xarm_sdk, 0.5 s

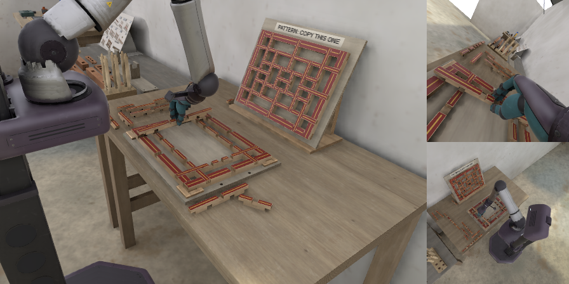R 433 127 877, 1 22 -98, 1 98 22, 9, tips 15 33 126, 24 57 126, 7 58 125, -10 42 56, -22 42 51. Base. Camera -54 -769 1377, 50 70 -50, 82 -57 3
arm.set_servo_cartesian([433.0, 127.3, 876.6, 167.4, 0.3, 179.2])
arm.set_gripper_position(79)
arm.move_thumb(15.5, 33.3, 125.6)
arm.move_index(24.0, 56.6, 126.3)
arm.move_middle(6.7, 57.8, 125.5)
arm.move_ring(-10.1, 42.4, 56.1)
arm.move_little(-22.0, 42.1, 50.9)
base.move(0.0, 0.0, 0.0)

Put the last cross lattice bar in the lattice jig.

arm.set_servo_cartesian([433.6, 128.2, 871.2, 168.0, -1.0, 178.2])
arm.set_gripper_position(0)
arm.move_thumb(17.8, 51.2, 119.7)
arm.move_index(22.2, 47.9, 123.0)
arm.move_middle(6.1, 51.2, 122.6)
arm.move_ring(-10.5, 42.0, 56.5)
arm.move_little(-21.6, 42.2, 50.6)
